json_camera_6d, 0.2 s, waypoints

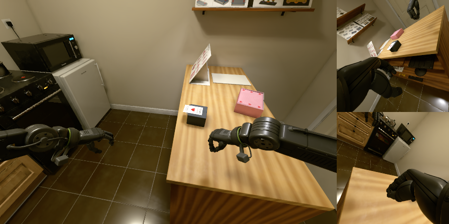R 175 144 525, -5 74 67, -68 -51 52, 0, tips 13 35 105, 20 42 105, 5 42 105, -8 35 51, -18 34 46. L -248 137 532, 15 67 73, -71 58 -39, 35, tips 13 -16 105, 20 -63 105, 5 -64 105, -8 -34 56, -18 -33 50. Base. Head -4 39. Camera 1437, 0 -78 -63
{"right": {"position": [0.175, 0.144, 0.525], "rotation": [-0.728, 0.432, -0.532, -0.684, -0.514, 0.518], "gripper": 0.000, "thumb": [0.013, 0.035, 0.105], "index": [0.020, 0.042, 0.105], "middle": [0.005, 0.042, 0.105], "ring": [-0.008, 0.035, 0.051], "little": [-0.018, 0.034, 0.046]}, "left": {"position": [-0.248, 0.137, 0.532], "rotation": [0.683, 0.460, -0.567, -0.714, 0.584, -0.387], "gripper": 0.035, "thumb": [0.013, -0.016, 0.105], "index": [0.020, -0.063, 0.105], "middle": [0.005, -0.064, 0.105], "ring": [-0.008, -0.034, 0.056], "little": [-0.018, -0.033, 0.050]}, "base": [0.000, 0.000, 0.000], "head": [-0.067, 0.680]}

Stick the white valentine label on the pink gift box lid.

{"right": {"position": [0.176, 0.144, 0.525], "rotation": [-0.728, 0.432, -0.533, -0.684, -0.515, 0.517], "gripper": 0.000, "thumb": [0.013, 0.039, 0.103], "index": [0.019, 0.040, 0.104], "middle": [0.005, 0.040, 0.104], "ring": [-0.008, 0.035, 0.051], "little": [-0.017, 0.034, 0.046]}, "left": {"position": [-0.247, 0.137, 0.532], "rotation": [0.681, 0.466, -0.564, -0.717, 0.579, -0.388], "gripper": 0.035, "thumb": [0.013, -0.016, 0.105], "index": [0.020, -0.064, 0.105], "middle": [0.006, -0.063, 0.105], "ring": [-0.008, -0.034, 0.056], "little": [-0.017, -0.033, 0.050]}, "base": [0.020, 0.046, -0.031], "head": [-0.067, 0.681]}
